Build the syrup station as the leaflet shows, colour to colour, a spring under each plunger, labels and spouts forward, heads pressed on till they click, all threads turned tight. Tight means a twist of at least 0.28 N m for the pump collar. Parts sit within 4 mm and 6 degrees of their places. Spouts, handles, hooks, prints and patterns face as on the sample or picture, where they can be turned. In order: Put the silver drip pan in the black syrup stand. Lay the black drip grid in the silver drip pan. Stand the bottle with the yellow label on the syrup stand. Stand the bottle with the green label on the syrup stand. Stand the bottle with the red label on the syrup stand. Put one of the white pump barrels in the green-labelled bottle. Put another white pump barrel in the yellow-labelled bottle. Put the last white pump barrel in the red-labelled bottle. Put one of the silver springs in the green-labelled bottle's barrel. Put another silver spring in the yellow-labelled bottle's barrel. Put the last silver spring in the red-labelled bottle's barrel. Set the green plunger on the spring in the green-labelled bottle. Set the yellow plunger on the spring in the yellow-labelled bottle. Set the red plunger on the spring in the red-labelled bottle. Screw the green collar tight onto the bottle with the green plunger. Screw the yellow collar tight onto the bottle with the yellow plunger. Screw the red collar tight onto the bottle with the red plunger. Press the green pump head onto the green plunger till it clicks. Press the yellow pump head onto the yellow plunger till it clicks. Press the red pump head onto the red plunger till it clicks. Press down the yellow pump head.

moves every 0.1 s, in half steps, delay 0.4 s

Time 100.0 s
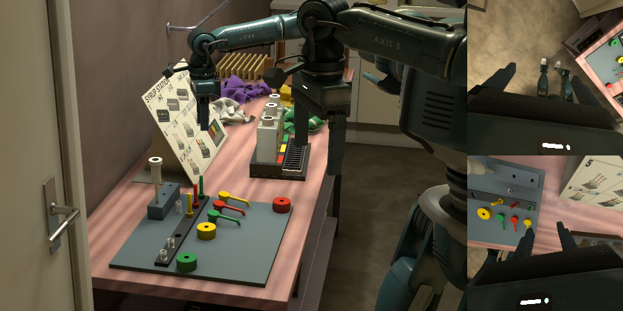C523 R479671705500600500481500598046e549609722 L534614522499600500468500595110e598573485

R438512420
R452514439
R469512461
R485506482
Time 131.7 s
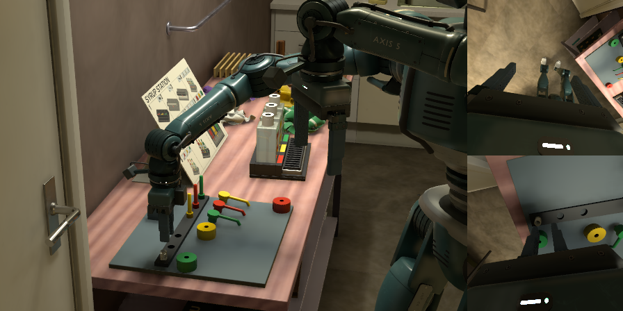C523 R464705622500600500518500598025e516627668 L534614522499600500468500595110e598573485

hold
hold
R500514500
R502528498
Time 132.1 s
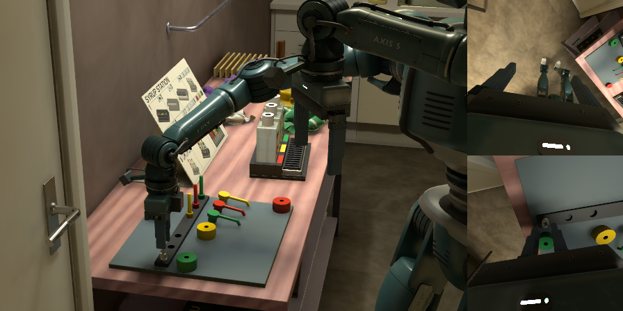C523 R463706620500600500518500598025e516628667 L534614522499600500468500595110e598573485

R504532498
R500526500
R500516500
hold
hold
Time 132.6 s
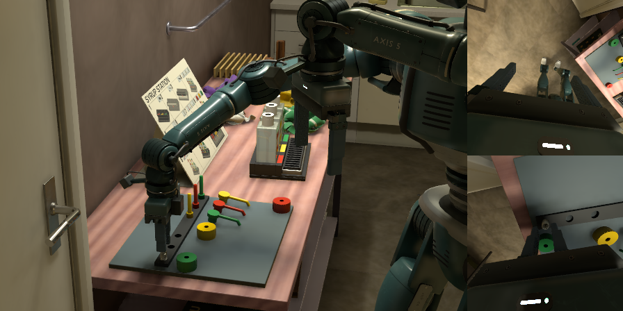C523 R463710620500600500518500598025e516630666 L534614522499600500468500595110e598573485

R500498500500500500487
hold
hold
hold
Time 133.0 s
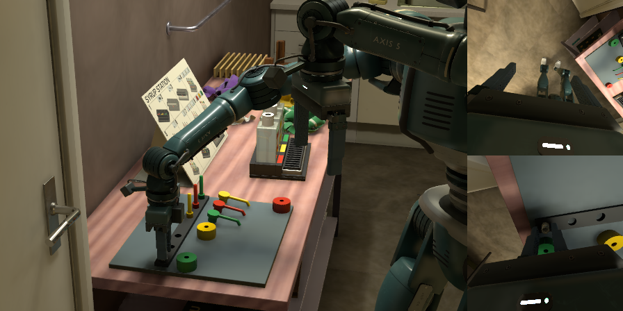C523 R463712620500600500518500598025e517631665 L534614522499600500468500595110e598573485

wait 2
R500484502500500500493
R502466506500500500493
R511454524500500500493
R523454549
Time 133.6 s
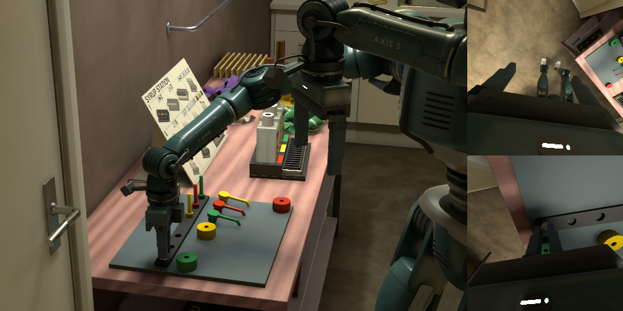C523 R463712620500600500518500598014e517631665 L534614522499600500468500595110e598573485

R534458571
R540460583
R543462589
R543464591e541468591
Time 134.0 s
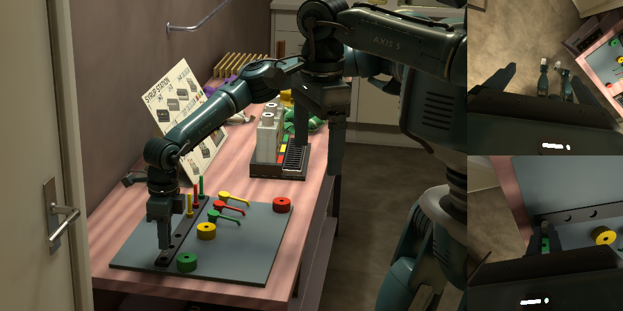C523 R465705623499600500518500598013e517626675 L534614522499600500468500595110e598573485

R543466591e547470585
R543468589e554474580
R543470591e560476576
R543470591e564474570
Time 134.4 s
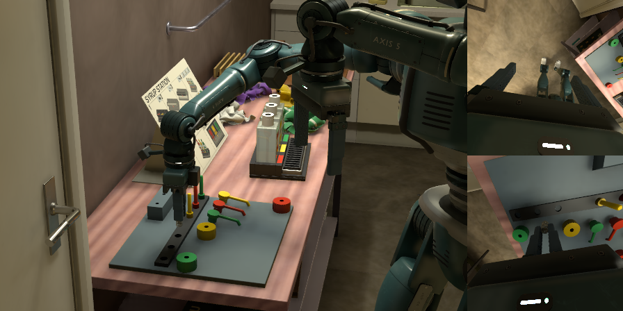C523 R474696642499600500518500598013e524619696 L534614522499600500468500595110e598573485

R543472591
R543470591
R543470591
R543472591
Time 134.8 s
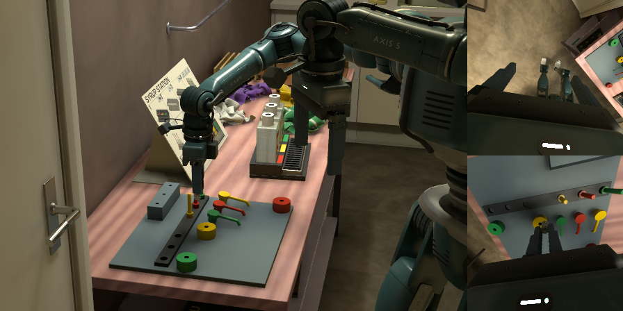C523 R483689661499600500518500598013e537614713 L534614522499600500468500595110e598572485

R545472591
R545472591
R543472593e581486530
R543474593e579490524
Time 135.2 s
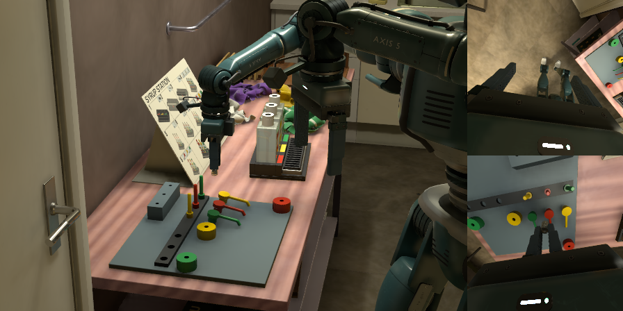C523 R493683681499600500518500598013e554609725 L534614522499600500468500595110e598572485

R543474593e577492518
R543474591
R545476591
R545478593
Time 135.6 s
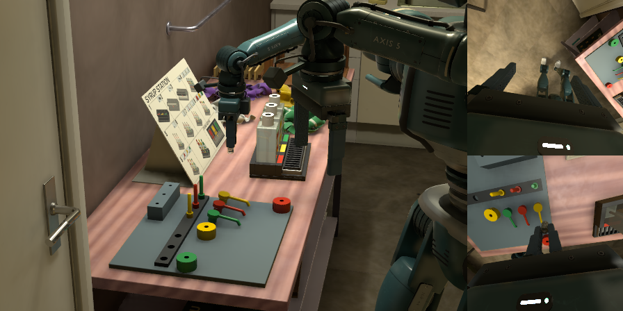C523 R503677701499600500517500598013e572605732 L534614522499600500467500595110e598573485

R543480593
R543480593e554496500
R543484591e542504499
R541492585
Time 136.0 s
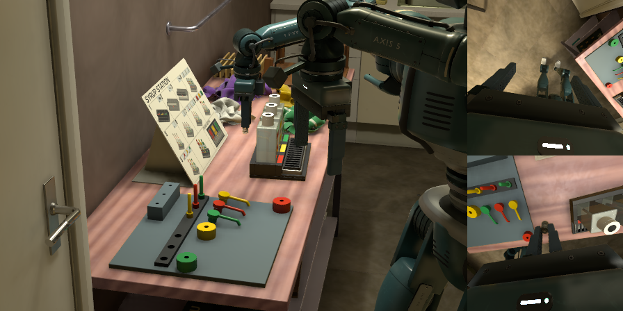C523 R513671721500600499517501598013e587603734 L534614522499600500468500595110e598573485

R532504565
R521512541
R507508518
hold
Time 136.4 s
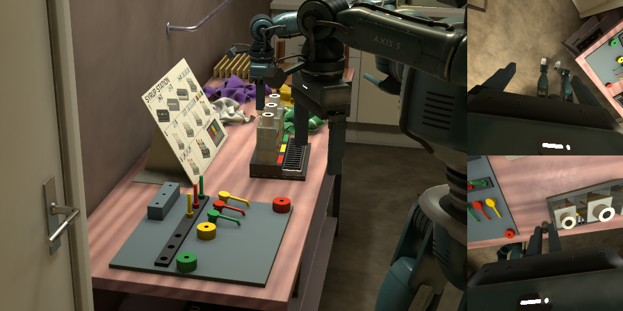C523 R522668741500600499518501598013e597603733 L534613522499600500468500595110e598572485

hold
hold
R500506498
R500512498
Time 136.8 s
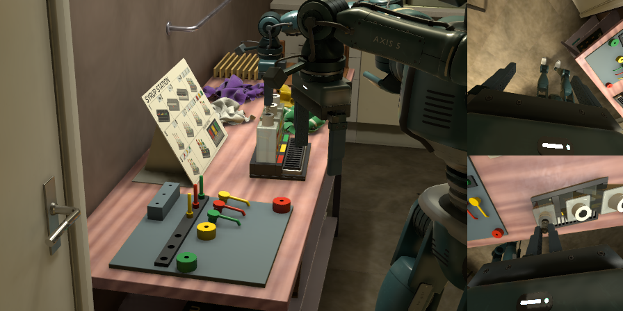C523 R526669749500600499517501598013e598602733 L534614522499600500468500595110e598572485

R500512500
R500510500
R500508500
R500508500
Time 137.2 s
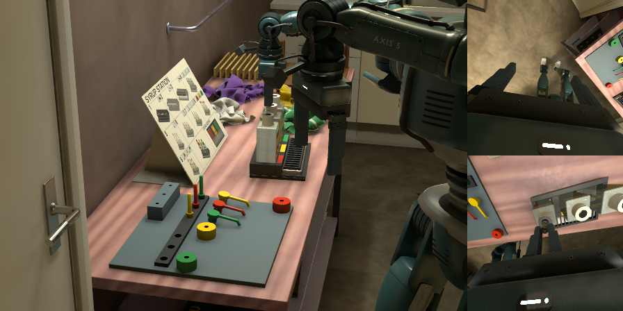C523 R526670748500600500517500598013e598602733 L534614522499600500468500595110e598572485

hold
hold
hold
R500508500
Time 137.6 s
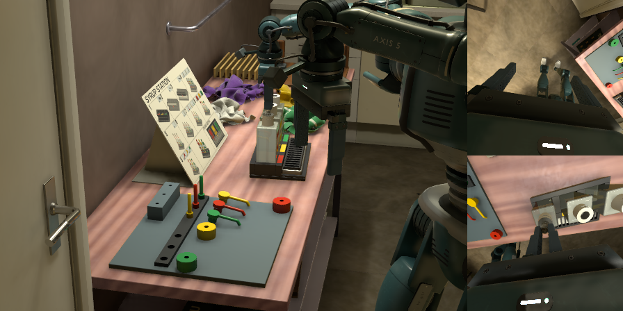C523 R526672748500600500518500598013e598602733 L534614522499600500468500595110e598572485

R500516500
R500518500
R500514500
R500508500
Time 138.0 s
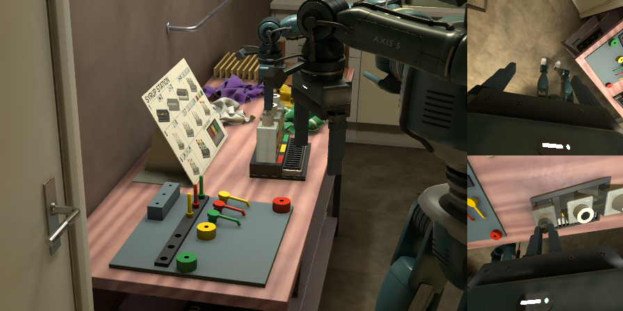C523 R526673749500600500518500598013e598602733 L534614522499600500468500595110e598572485

hold
R500500500
hold
R500500500500500500512
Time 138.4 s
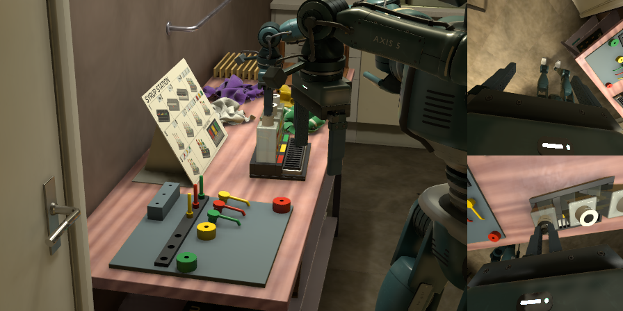C523 R526676748500600500517500598013e597603733 L534614522499600500468500595110e598572485

hold
hold
hold
hold
hold
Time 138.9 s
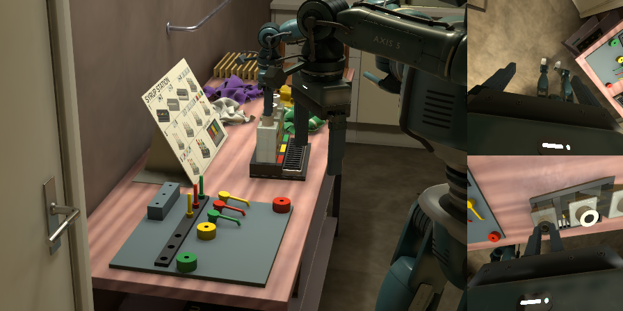C523 R526676748500600500518500598025e597603733 L534614522499600500468500595110e598572485

R500482500
R494466494500500500497
R477472473e486506502
R458490449
R440510430
R434524420
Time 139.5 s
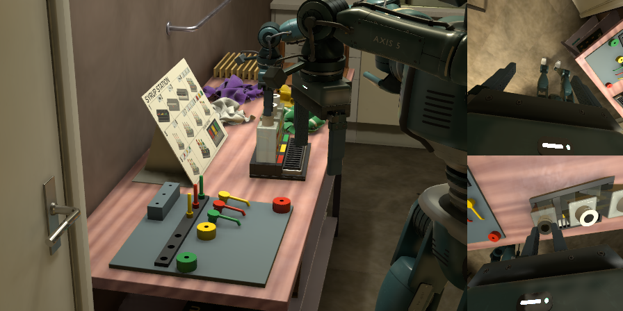C523 R526674748500600500518500598025e597602733 L534614522499600500468500595110e598572485

R432534418
R432536420
R432538420
R432540422
